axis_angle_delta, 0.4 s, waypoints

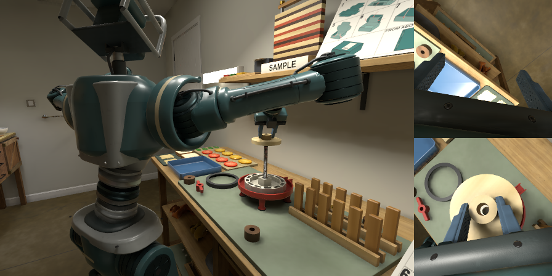R 487 -262 294, 49 30 -82, 52 -86 0, 39. L 302 359 353, 0 0 -100, 0 100 0, 110. Base. Camera -351 -561 461, 80 56 -20, 57 -82 -2

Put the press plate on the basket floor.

right position: -0.2 -0.1 -9.3; gripper: 0.1
left position: 0.0 0.0 0.0
base: 0.0 0.0 0.0
